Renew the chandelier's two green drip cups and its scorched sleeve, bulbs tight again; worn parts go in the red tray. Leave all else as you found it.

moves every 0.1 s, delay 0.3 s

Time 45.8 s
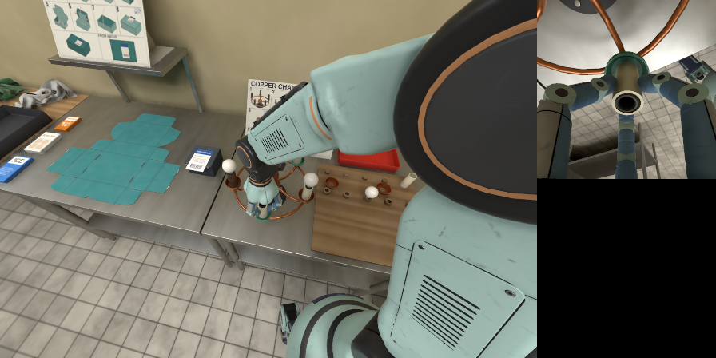C554 R496632320500600500536500407024t500481647i518511646m482510646e535512269 E496554

R500472500
R500470500
R502468501500501499500
R506465504500503499500
R517464511500507500500
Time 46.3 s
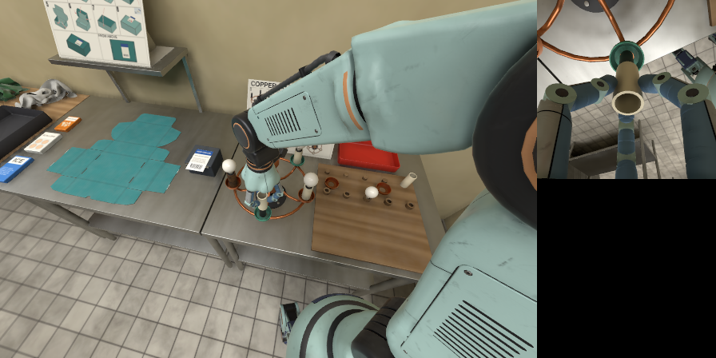C554 R496618320500600500536501407024t500481647i518511646m482510646e541509261 E496554

R528466518499510500500
R535474524499513500500
R540481527500515500500
R542489528500515499500
R544493528500515499500
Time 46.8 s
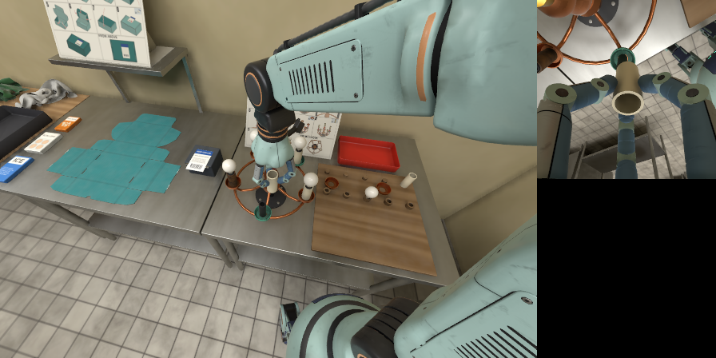C554 R508599328499600500519500402024t500481647i518511646m482510646e546507256 E496554

R544498529500515499500
R544501529500515499500
R545505529500514499500
R544508528501513499500
R543510528501513499500
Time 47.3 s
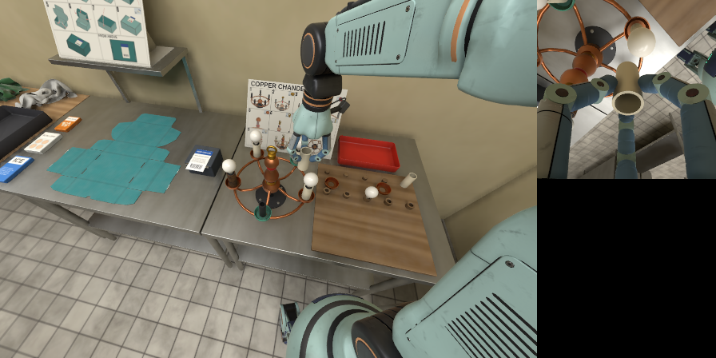C554 R532597343499600499491499400024t500481647i518511646m482510646e549508262 E496554

R542512528501513499500
R542516528500512499500
R541518527500511499500
R541522527501510499500
R539524525501509499500t500511495i488491494m514492493
